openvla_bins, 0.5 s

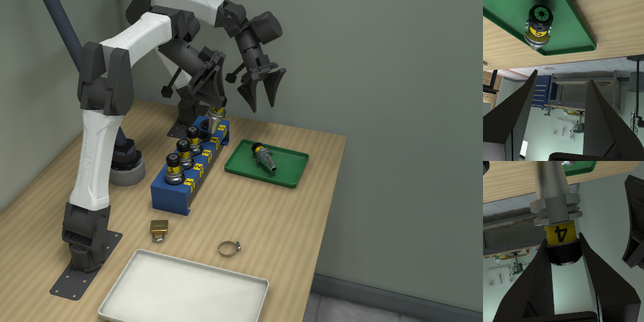R -55 -146 1291, 78 58 24, 21 -60 77, 33. L 57 -150 1417, 34 94 -3, 85 -30 42, 54. Camera 851, 2 -80 -60

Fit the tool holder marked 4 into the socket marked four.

94 119 148 109 139 78 77 128 128 128 128 128 128 185
